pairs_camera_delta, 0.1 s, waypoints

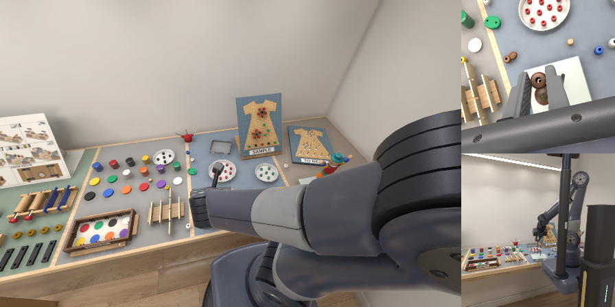R -58 129 595, -5 7 100, 100 -6 5, 20. Base. Camera 700, 0 -67 -74

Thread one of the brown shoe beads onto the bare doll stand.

position x=+1 y=+10 z=+11 rotation rx=-0.1 ry=+1.0 rz=+0.3 grip=-9 | base forward=+0 left=+0 turn_left=+0.0
